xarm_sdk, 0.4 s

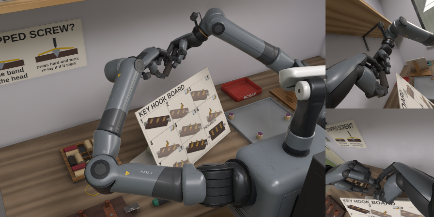R 619 75 1113, -39 64 -67, 92 21 -33, 12, tips 16 26 124, 25 64 125, 6 45 63, -13 42 57. L 608 106 1111, 12 -68 -72, -53 57 -63, 28, tips 16 -14 124, 26 -75 125, 6 -44 72, -13 -40 64. Base. Camera -441 627 1793, 72 -35 -60, -43 -90 1
right.set_servo_cartesian([619.0, 75.5, 1112.9, -153.7, -42.1, 84.7])
right.set_gripper_position(108)
right.move_thumb(15.9, 26.0, 123.5)
right.move_index(25.1, 64.5, 125.0)
right.move_middle(5.6, 45.0, 62.9)
right.move_ring(-13.5, 41.9, 56.8)
left.set_servo_cartesian([608.5, 105.6, 1111.2, -139.1, -17.2, -151.2])
left.set_gripper_position(249)
left.move_thumb(15.7, -14.5, 123.6)
left.move_index(26.0, -74.6, 124.8)
left.move_middle(5.6, -43.6, 72.0)
left.move_ring(-13.2, -40.2, 64.0)
base.move(0.0, 0.0, 0.0)

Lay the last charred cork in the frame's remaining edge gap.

right.set_servo_cartesian([613.7, 27.8, 1119.3, -159.6, -39.0, 93.8])
right.set_gripper_position(176)
right.move_thumb(16.9, 21.4, 123.5)
right.move_index(26.2, 71.4, 125.0)
right.move_middle(5.6, 45.0, 69.4)
right.move_ring(-13.5, 40.8, 61.8)
left.set_servo_cartesian([611.9, 153.0, 1118.8, -144.0, -17.8, -143.6])
left.set_gripper_position(115)
left.move_thumb(17.7, -25.5, 122.6)
left.move_index(25.0, -63.6, 122.8)
left.move_middle(5.6, -43.6, 67.4)
left.move_ring(-13.2, -40.2, 59.4)
base.move(0.0, -0.1, 0.0)
